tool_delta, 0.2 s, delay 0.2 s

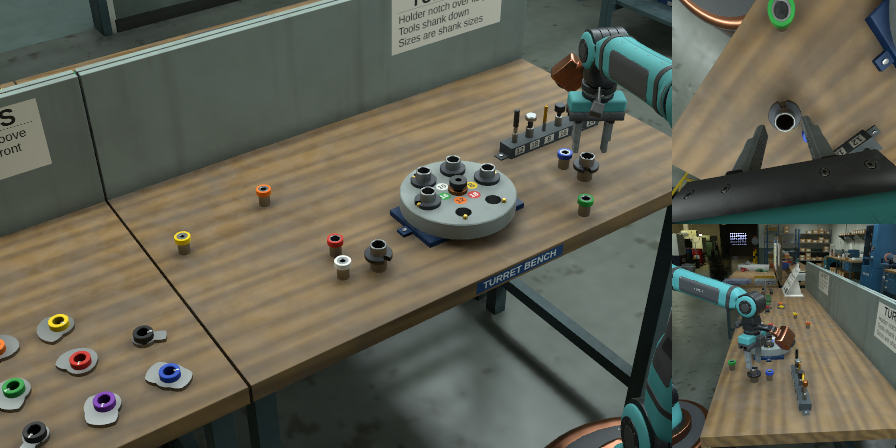R 503 1021 1669, 0 100 0, -100 0 3, 48. Base. Camera 1102, -2 59 81, 100 3 0

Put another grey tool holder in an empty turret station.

R499502525 B500500500
